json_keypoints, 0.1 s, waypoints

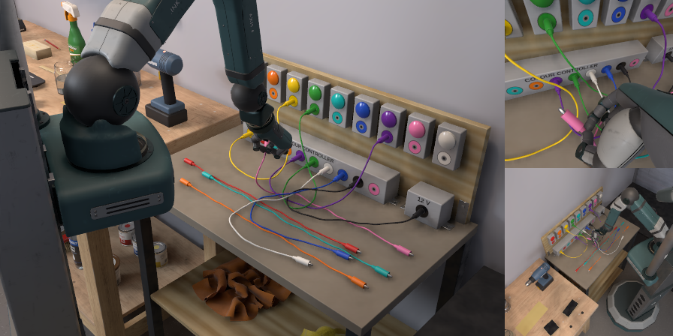R 466 266 969, -13 55 -83, 86 -35 -37, 0, tips 18 39 106, 20 54 108, 6 45 63. Base. Camera -62 -852 1656, 35 79 -51, 91 -41 -1
{"arm": {"points": [481.9, 200.1, 1067.9, 457.8, 269.4, 972.4, 475.1, 262.5, 965.1], "thumb": [17.5, 39.0, 106.3], "index": [19.9, 54.4, 108.5], "middle": [6.3, 44.6, 62.6]}, "base": [0.0, 0.0, 0.000]}

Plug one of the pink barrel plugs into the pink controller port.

{"arm": {"points": [517.7, 63.6, 1056.6, 507.2, 139.0, 963.3, 519.0, 126.0, 953.7], "thumb": [18.5, 49.0, 100.2], "index": [20.9, 44.4, 102.2], "middle": [6.3, 44.7, 62.6]}, "base": [0.2, 0.0, 0.001]}
